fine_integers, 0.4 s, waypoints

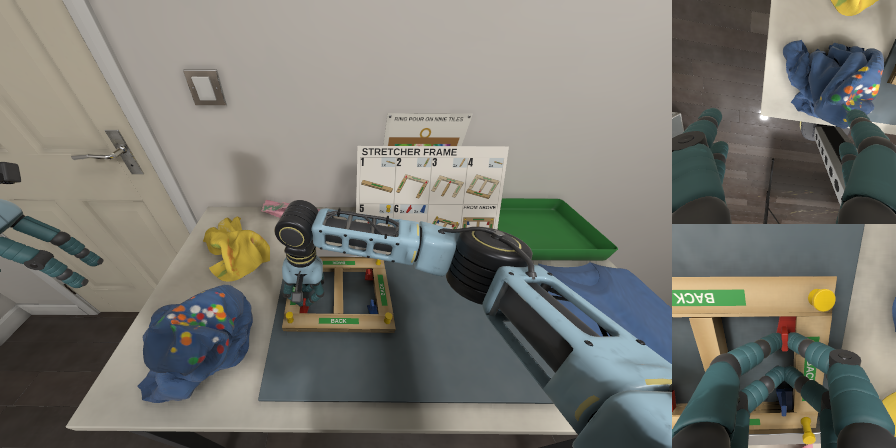R 469 14 844, -1 2 -100, 15 99 2, 0, tips 19 -7 131, 19 9 132, -19 5 130, -19 -5 130. L 399 373 1082, 0 0 -100, 0 -100 0, 112, tips 19 66 131, 19 -66 131, -19 -66 131, -19 66 131. Base. Camera 137 -10 1357, 74 -11 -66, -14 -99 0
46909,1401,84393,-2332,-31227,-315,0,1881,-713,13091,1857,885,13159,-1857,541,12981,-1857,-489,13002,39921,37277,108212,31407,9,-38,11170,1856,6610,13104,1857,-6607,13105,-1857,-6607,13105,-1857,6614,13101,0,0,0

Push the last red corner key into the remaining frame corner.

46878,1440,84411,-2322,-31209,-323,780,1881,-1218,13115,1857,1357,13172,-1857,998,13004,-1857,-955,13020,39920,37282,108209,31416,7,-43,11170,1855,6610,13104,1857,-6607,13105,-1857,-6607,13105,-1857,6614,13101,1,4,0
